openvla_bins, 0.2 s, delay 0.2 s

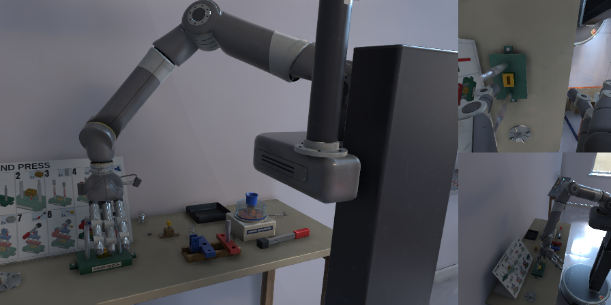R -336 226 988, 1 99 16, 42 14 -90, 139, tips 0 -83 177, 30 125 157, 0 80 179, -30 124 157. Base. Camera 558, 5 -98 -20

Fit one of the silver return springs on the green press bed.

128 105 130 128 156 128 190 128 129 129 128 128 128 128 122 128 128 128 128 128 128 128
